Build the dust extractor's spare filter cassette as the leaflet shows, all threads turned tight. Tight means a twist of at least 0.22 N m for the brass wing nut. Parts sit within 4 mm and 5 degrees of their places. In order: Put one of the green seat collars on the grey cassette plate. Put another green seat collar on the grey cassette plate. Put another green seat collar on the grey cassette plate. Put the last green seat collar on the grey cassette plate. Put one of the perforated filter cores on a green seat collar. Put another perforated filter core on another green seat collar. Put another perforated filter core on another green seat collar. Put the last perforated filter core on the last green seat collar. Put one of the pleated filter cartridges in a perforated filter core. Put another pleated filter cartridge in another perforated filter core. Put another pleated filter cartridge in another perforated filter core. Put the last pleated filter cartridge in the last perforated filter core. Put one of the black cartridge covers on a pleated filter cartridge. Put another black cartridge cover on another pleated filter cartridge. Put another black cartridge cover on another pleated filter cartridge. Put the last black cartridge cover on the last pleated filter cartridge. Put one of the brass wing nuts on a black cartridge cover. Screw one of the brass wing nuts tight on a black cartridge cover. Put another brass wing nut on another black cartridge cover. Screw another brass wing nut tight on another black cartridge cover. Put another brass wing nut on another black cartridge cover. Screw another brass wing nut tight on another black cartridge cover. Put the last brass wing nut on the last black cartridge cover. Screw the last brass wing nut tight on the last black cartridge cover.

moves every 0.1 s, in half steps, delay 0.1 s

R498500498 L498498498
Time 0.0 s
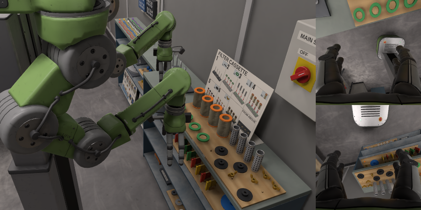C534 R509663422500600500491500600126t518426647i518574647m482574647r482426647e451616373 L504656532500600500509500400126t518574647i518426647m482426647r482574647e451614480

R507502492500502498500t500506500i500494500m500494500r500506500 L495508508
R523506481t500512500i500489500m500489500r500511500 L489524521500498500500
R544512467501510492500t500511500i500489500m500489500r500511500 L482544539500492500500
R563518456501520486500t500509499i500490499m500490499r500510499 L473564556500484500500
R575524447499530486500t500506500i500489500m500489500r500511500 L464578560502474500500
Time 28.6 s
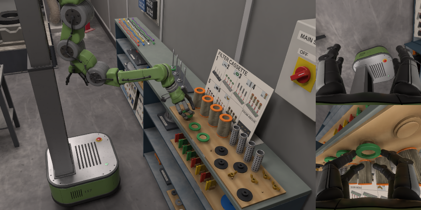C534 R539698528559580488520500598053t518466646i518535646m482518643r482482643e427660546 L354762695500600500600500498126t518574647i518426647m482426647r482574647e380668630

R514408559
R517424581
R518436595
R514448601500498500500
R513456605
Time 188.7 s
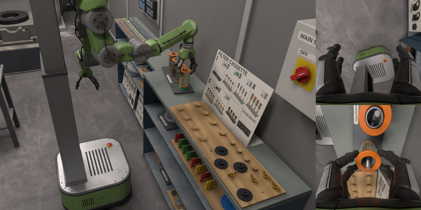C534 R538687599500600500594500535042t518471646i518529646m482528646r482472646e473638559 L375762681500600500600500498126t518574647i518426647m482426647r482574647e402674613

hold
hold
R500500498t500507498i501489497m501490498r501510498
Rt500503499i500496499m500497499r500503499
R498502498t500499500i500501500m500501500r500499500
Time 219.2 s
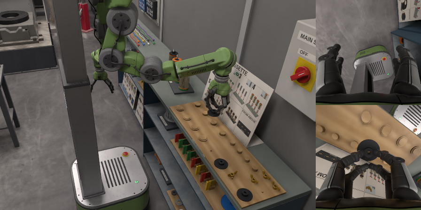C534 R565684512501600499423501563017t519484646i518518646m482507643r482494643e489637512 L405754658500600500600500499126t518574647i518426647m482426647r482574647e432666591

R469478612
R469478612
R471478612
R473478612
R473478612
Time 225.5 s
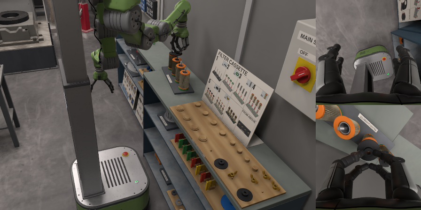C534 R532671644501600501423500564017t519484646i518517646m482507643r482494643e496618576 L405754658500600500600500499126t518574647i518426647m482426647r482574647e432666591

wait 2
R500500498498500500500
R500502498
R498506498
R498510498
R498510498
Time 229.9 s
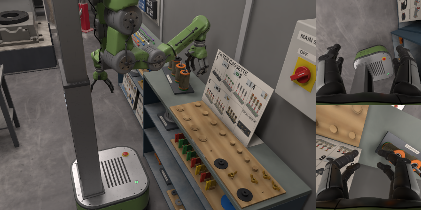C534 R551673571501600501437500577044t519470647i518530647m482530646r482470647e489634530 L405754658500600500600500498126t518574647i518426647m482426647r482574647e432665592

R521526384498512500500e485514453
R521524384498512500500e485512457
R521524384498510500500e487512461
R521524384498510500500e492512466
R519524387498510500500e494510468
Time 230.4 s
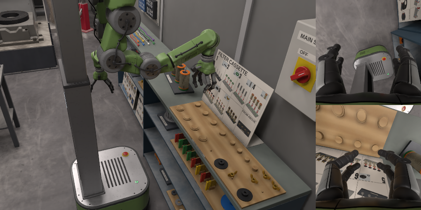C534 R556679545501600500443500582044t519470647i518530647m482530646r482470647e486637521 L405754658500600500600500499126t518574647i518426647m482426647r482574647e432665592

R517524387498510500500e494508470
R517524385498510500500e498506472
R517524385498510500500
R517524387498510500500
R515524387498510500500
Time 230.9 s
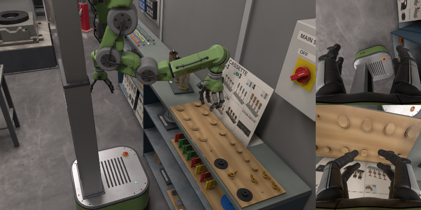C534 R561686512500600500452499588044t519470647i518530647m482530646r482470647e486640511 L405754658500600500600500499126t518574647i518426647m482426647r482574647e432666591

R515522387498510498500
R515522385498510498500
R513524385498510498500
R513522385498510500500
R513522387498510500500
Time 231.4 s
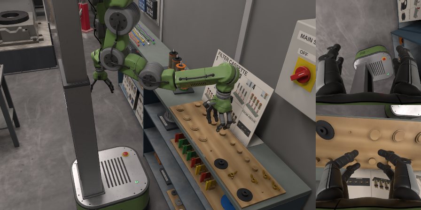C534 R565692483500600500460499592044t519470647i518530647m482530646r482470647e491641503 L405754658500600500600500499126t518574647i518426647m482426647r482574647e432666591

R513522387498508498500
R511522387498506498500
R510520397498504498500
R507516413498504498500
R504510440
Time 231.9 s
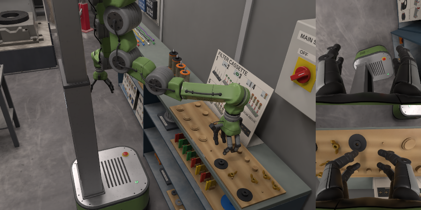C534 R567698457500600501465499594044t519470647i518530647m482530646r482470647e498640493 L405754658500600500600500499126t518574647i518426647m482426647r482574647e432666591

R504504464
R501500484
hold
hold
hold
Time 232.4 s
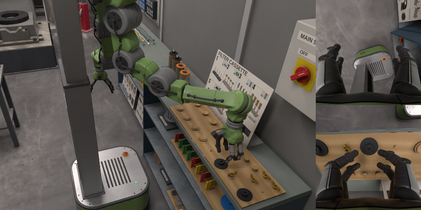C534 R568699450500600500465500594044t519470647i518530647m482530646r482470647e501639489 L405754658500600500600500499126t518574647i518426647m482426647r482574647e432666591

hold
hold
R498498504
hold
hold
hold
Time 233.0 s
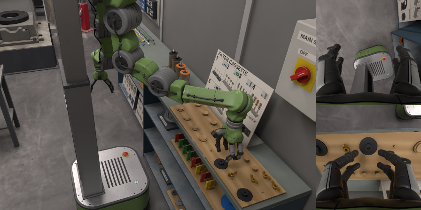C534 R568699451500600500465501594044t519470647i518530647m482530646r482470647e501639489 L405754658500600500600500499126t518574647i518426647m482426647r482574647e432666591

R498512504t500503500i500497500m500498500r500503500
R498526506t500505500i500495500m500495500r500505500
R498536504t500505500
R498538502500500500500t500504500i500496500m500495500r500504500
R498532500t500504499i500495499m500496499r500505499
R498522500500500500500t500501500i500498500m500499500r500501500
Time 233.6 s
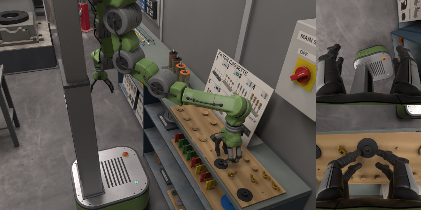C534 R568707452500600500465500594033t519476647i518525646m482525646r482476647e501642489 L405754658500600500600500499126t518574647i518426647m482426647r482574647e432666591

R498510500
Rm500500501
hold
Ri500501501
Rt500502500i500499501m500497500r500502500
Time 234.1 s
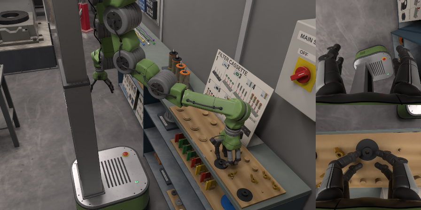C534 R568709452500600500465500594030t519477646i518523646m482523647r482476646e501642489 L405754658500600500600500499126t518574647i518426647m482426647r482574647e432666591

Rt500505500i500496501m500495500r500505500
Rm500495500
Rt499500500i500495500m500495500r500505500
Rt500499500i500495500m500495500r500505500
Ri500495500m500496500r500505500
Rt500501500i500498500m500499500r500501500
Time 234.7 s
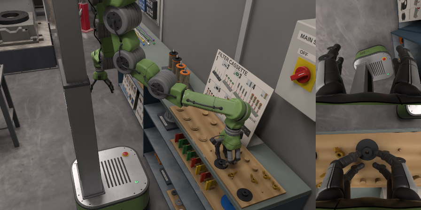C534 R568708452500600500465500594024t518478647i518519647m482517647r482483646e501642489 L405754658500600500600500499126t518574647i518426647m482426647r482574647e432666591

Rt500505499i500496499m500495498r500504499
Rt500508497i500491496m500491496r500508496
Rt500510497i500488495m500488495r500511495
R498498502t500509497
R496482502t500509497i500488496r500505498
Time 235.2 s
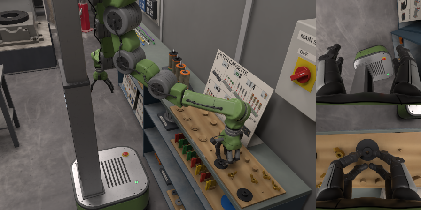C534 R568709452500600500465500594019t518481646i518516646m482506643r482493643e501642489 L405754658500600500600500499126t518574647i518426647m482426647r482574647e432666591

R496462504t500507498i500490497m500498500r500502500
R495448516t500504499i500494498m500502501r500498501
R494446536m500503501e489484519 Le500500498
R488454567t500505499i500493498m500501501r500499501
R484462593t500507498i500492498m500498500r500501500
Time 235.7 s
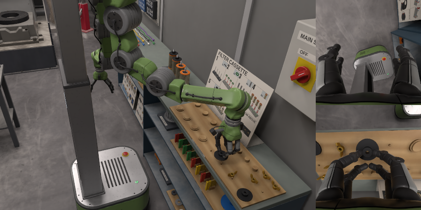C534 R568699457500600499465501594020t518480646i518516646m482508644r482491644e499640491 L405754658500600500600500499126t518574647i518426647m482426647r482574647e432666591

R483468607i500491497m500496499r500503499
R483470609t500508497i500489496m500496498r500504498
R483472609t500509497i500487495m500495498r500505498
R481474611m500496498
R481474611t500510497i500486495m500495498r500505498
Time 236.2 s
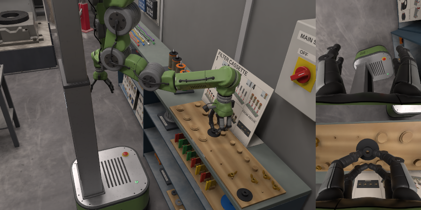C534 R563690487501600499465501594019t518481646i518516646m482506643r482493643e489641505 L405754658500600500600500499126t518574647i518426647m482426647r482574647e432666591

R481476611
R483476611
R483476611
R483476611
R483478611
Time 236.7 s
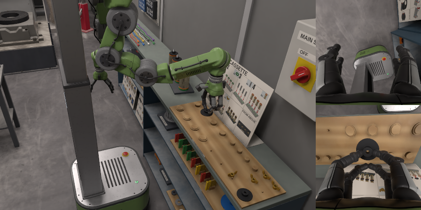C534 R559684513500600499465501594018t518482647i518516646m482506643r482493643e484641511 L405754658500600500600500499126t518574647i518426647m482426647r482574647e432666591

R481478611e498486526 Le500500498
R481478611
R483476609
R483478609
R483478611e514480533 Le500500500
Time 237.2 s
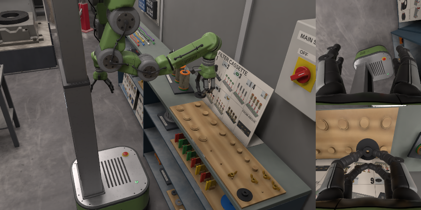C534 R555679541500600499465501594018t518482647i518516646m482506643r482493643e484638518 L405754658500600500600500499126t518574647i518426647m482426647r482574647e432666591

R481478609e514478537
R481476609e519480541
R483476609e521478545
R483476609e523478549
R483476609e523480553
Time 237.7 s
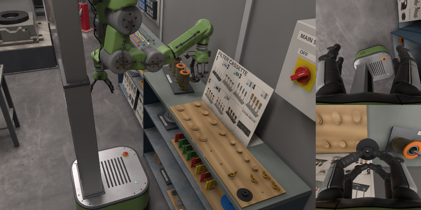C534 R550672573500600499465501594018t518482647i518516646m482506643r482493643e490631531 L405754658500600500600500499126t518574647i518426647m482426647r482574647e432665592

R481480609e522482559
R483478609
R483480609
R483482607
R484486595
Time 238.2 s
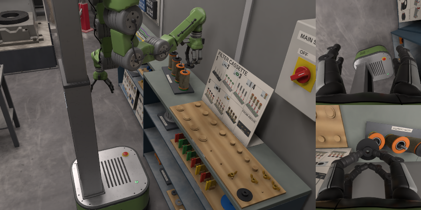C534 R546668602500600499465501594018t518482647i518516646m482506643r482493643e496626548 L405754658500600500600500499126t518574647i518426647m482426647r482574647e432666591

R487492579
R491500553
R496504528
R499504510
Rt500507498i500490497m500499500r500501500
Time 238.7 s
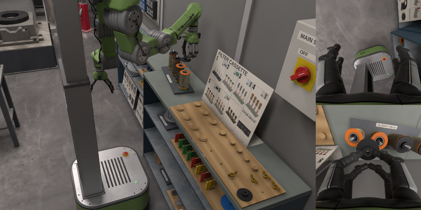C534 R544668615500600499465501594018t518482647i518516646m482506643r482493643e497624556 L405754659500600500600500499126t518574647i518426647m482426647r482574647e432666591

Rt500504498i500494498m500502501r500498501
Rt500504499m500502501
hold
hold
hold
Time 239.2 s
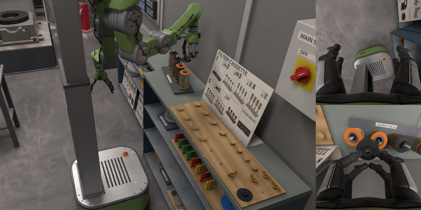C534 R544668615500600500465500594019t518481647i518516646m482507644r482491644e498625557 L405754658500600500600500499126t518574647i518426647m482426647r482574647e432666591

R500498494
hold
hold
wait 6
R489500513
R476502528
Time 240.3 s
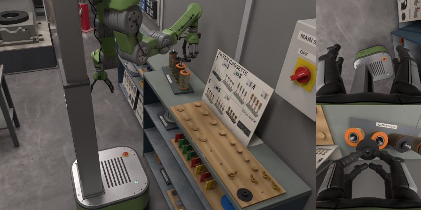C534 R544668615500600500465500594019t518481647i518516646m482507644r482491644e497625557 L405754658500600500600500499126t518574647i518426647m482426647r482574647e432666591

R468508536
R470516534
R481518521
R492520504
R498522496
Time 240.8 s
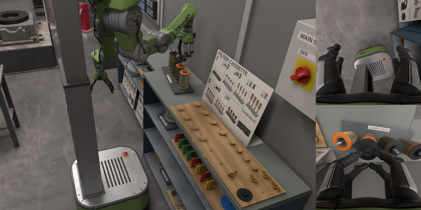C534 R538672623500600499465501594019t518481647i518516646m482507645r482491644e495626561 L405754659500600500600500499126t518574647i518426647m482426647r482574647e432666591

R500528496
R500534498
R498534498
R498522498
hold
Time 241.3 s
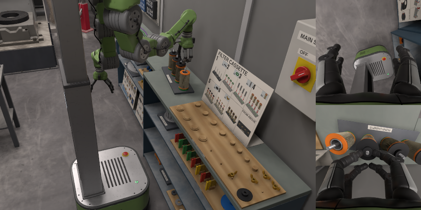C534 R538680622500600499465501594019t518481647i518516646m482507645r482491644e495630560 L405754658500600500600500499126t518574647i518426647m482426647r482574647e432666591

hold
hold
R500500498t500504498i500496499
Rt500501500i500498500
R500502498t500499500i500501500
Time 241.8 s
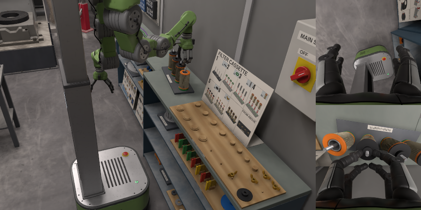C534 R538680623500600500465500594020t518481647i518516646m482507645r482491644e495631560 L405754658500600500600500499126t518574647i518426647m482426647r482574647e432666591

Rt500498500i500501500m500502500r500498500
R498500496t500498500i500502500m500503500r500497500
R498496496t500497500i500503500m500504500r500496500
R498478496t500494500i500506500m500508501r500492501
R500458494t500490500i500512500m500517502r500485502
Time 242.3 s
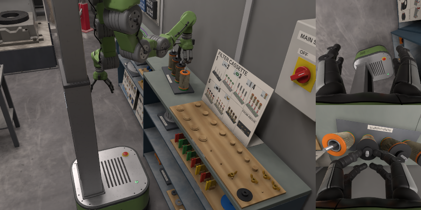C534 R538680622500600500465500594026t518477647i518519647m482511645r482488644e495630560 L405754658500600500600500499126t518574647i518426647m482426647r482574647e432666591

R503442478t500493500i500510500m500517502r500485502
R507440455t500497500m500513501r500488502
R515456425r500493501e495482456 Le500502500
R520476403
R523496388
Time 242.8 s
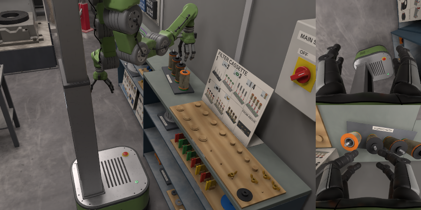C534 R540668612501600500465500594044t518469647i518530647m482529647r482471647e494627551 L405754659500600500600500499126t518574647i518426647m482426647r482574647e432666591

R525504386
R523514386
R523518388
R523522388
R523522388
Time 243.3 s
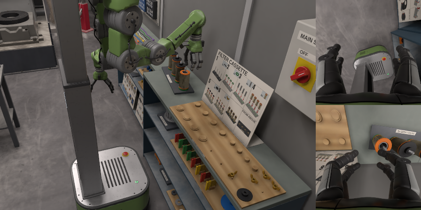C534 R547670583500600501465499594044t518470647i518530647m482529647r482470647e490631534 L405754658500600500600500499126t518574647i518426647m482426647r482574647e432666591

R523522388
R523522388
R521522388
R521522388
R521522390e488504465
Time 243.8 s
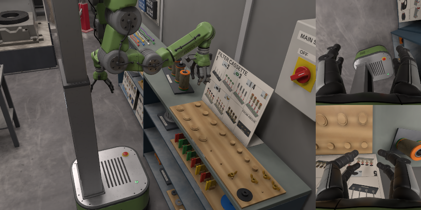C534 R552675558500600501465499594044t518470647i518530647m482529647r482470647e486634524 L405754658500600500600500499126t518574647i518426647m482426647r482574647e432666591

R523522388e492502468
R523522388e496504470
R523522390e500506474
R521522390
R521520390
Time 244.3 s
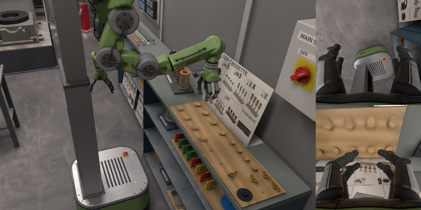C534 R559681527500600501465499594044t518470647i518530647m482529647r482470647e485636514 L405754658500600500600500499126t518574647i518426647m482426647r482574647e432666591

R523520390
R523520390
R521522390
R523520390
R523518390
